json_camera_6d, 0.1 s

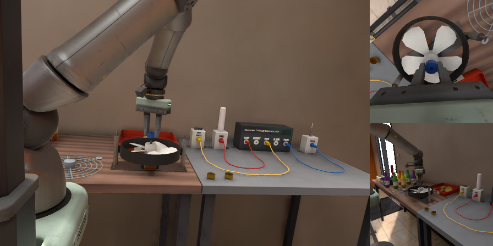R -115 34 882, -10 98 18, -95 -15 29, 28. Base. Camera 1130, 9 -98 -18
{"arm": {"position": [-0.115, 0.034, 0.882], "rotation": [-0.308, 0.147, -0.940, -0.946, -0.149, 0.287], "gripper": 0.028}, "base": [0.000, 0.000, 0.000]}

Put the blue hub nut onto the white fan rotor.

{"arm": {"position": [-0.114, 0.038, 0.882], "rotation": [-0.310, 0.146, -0.939, -0.946, -0.149, 0.289], "gripper": 0.000}, "base": [0.000, 0.000, 0.000]}
